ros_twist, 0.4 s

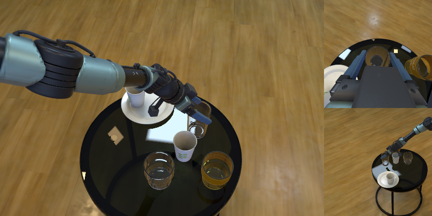R 657 -112 591, 58 -20 -79, -32 -95 0, 71. Camera 228 -499 1336, 36 50 -79, 81 -59 -1

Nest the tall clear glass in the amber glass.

twist: {linear: {x: 0.001, y: 0.000, z: 0.015}, angular: {x: 0.00, y: 0.00, z: 0.01}}
gripper: {position: 0.067}
